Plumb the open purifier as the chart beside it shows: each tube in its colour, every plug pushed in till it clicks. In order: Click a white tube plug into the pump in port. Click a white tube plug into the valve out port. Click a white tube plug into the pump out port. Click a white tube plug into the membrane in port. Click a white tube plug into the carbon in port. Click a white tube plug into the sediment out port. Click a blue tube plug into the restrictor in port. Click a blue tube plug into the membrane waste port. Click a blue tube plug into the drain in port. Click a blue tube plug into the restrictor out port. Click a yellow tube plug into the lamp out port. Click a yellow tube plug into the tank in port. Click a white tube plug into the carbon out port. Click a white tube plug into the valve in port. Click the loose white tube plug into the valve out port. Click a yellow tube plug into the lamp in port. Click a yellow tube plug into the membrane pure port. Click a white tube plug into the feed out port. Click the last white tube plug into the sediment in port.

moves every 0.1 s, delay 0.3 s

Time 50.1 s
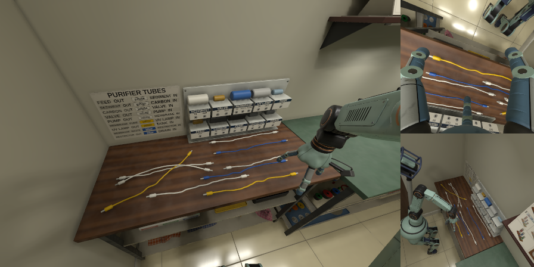C541 R592615326500600500400500493142t500418647i571541647m429541647e556512258 E497541

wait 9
Rt500501500i499499500m501499500
Rt500502500i495497501m505497501
Rt500518505i482489505m518489505
Rt500519505i482490505m518490505
Rt500517504i481490504m519490504
Rt500510501i481490501m519490501
Rt500508500i481489500m519489500
Rt500507500i482489499m518489499
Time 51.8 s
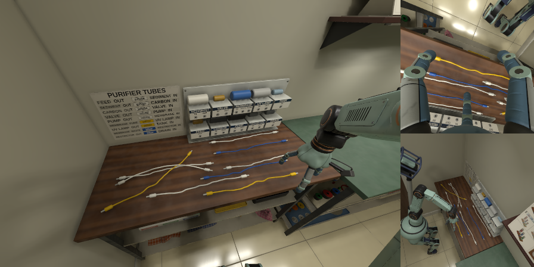C541 R592615326500600500400500493117t500433651i557533651m443533651e556512258 E497541

Rt500508499i482489497m518489497
Rt500509498i484490497m516490497
Rt500510497i485491497m515491497
Rt500510496i487493497m513493497
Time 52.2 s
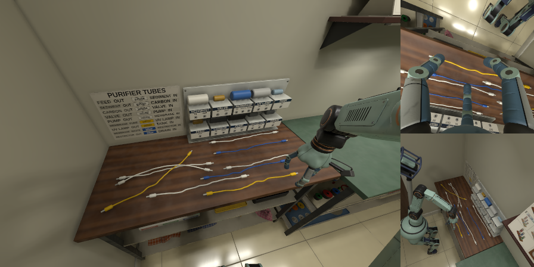C541 R592615326500600500400500493075t500445652i535520652m465520652e556512258 E497541

Rt500508496i487493496m513493496
Rt500505498i488493496m512493496 E501502
Ri491495497m509495497 E508518
E520544
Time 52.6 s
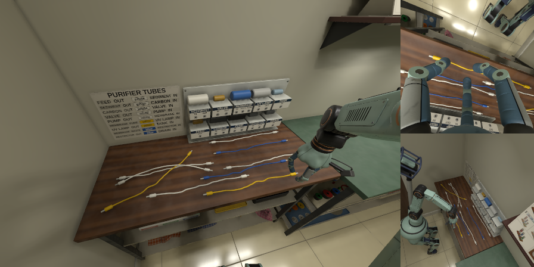C541 R592615326500600500400500493037t500457649i516509648m484509648e556512258 E497541

E532567
E534572
E526556
hold
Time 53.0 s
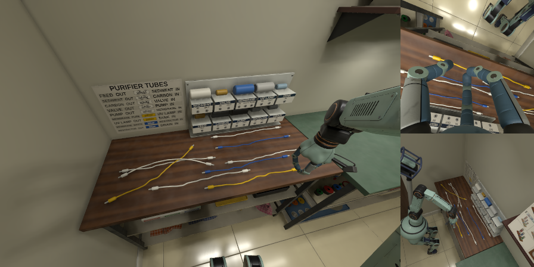C545 R595614324500600500400500496019t500462647i507503645m493503645e556511257 E498545

hold
hold
hold
hold
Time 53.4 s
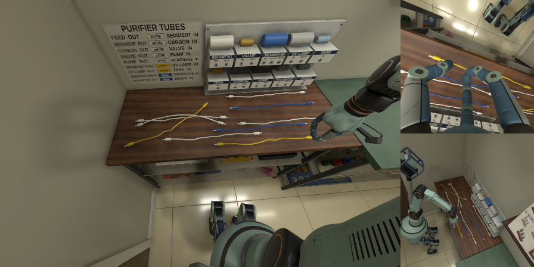C559 R606609315500600500400500508019t500462647i507503646m493503646e559506254 E505559

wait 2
R500503500e500503500
R500510500e500510501
R500516500e500515501
R500515500e499516500
R500508500e499509500
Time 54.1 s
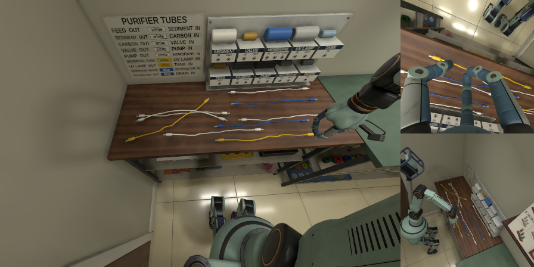C560 R606609315500600500400500509019t500462647i507503646m493503646e560506254 E506560

hold
hold
hold
hold
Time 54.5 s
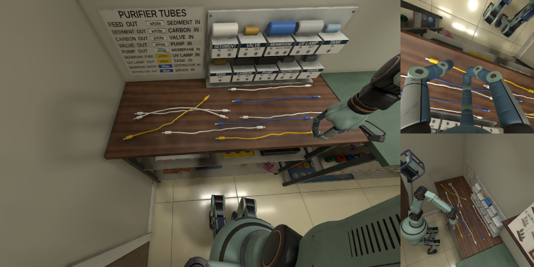C560 R606609314500600500400500509019t500462647i507503646m493503646e559506253 E506560

hold
B500499500
B500496501
B501491503
B501487505
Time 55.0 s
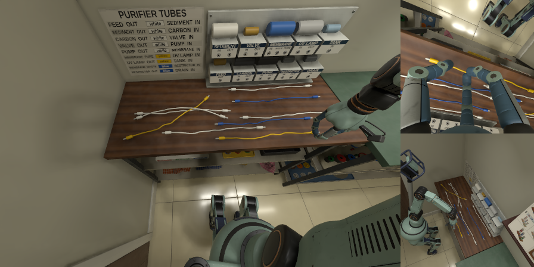C560 R606609314500600500400500509019t500462647i507503646m493503646e559506253 E506560

B502483506
B502479507
B502476508
B502473509
